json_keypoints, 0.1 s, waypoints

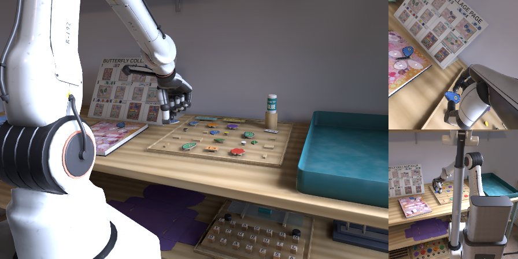R 580 293 56, 1 -1 -100, 85 53 0, 16, tips 24 40 155, 25 91 157, 9 64 89, -14 61 80, -31 59 72. Base. Camera -88 -465 353, 69 66 -31, 68 -73 -4
{"arm": {"points": [579.2, 294.2, 175.8, 564.9, 282.8, 55.9, 595.7, 302.2, 55.9], "thumb": [24.1, 39.6, 155.0], "index": [24.9, 90.8, 156.5], "middle": [9.0, 63.6, 88.7], "ring": [-14.2, 60.8, 79.6], "little": [-31.0, 58.9, 72.2]}, "base": [0.0, 0.0, 0.000]}

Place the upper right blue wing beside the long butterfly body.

{"arm": {"points": [571.1, 322.7, 174.8, 563.5, 316.5, 54.8, 580.5, 328.1, 54.9], "thumb": [25.2, 44.0, 152.8], "index": [25.7, 86.1, 154.7], "middle": [9.0, 62.8, 89.2], "ring": [-14.4, 61.2, 79.3], "little": [-30.2, 58.3, 73.2]}, "base": [0.3, -0.4, 0.000]}
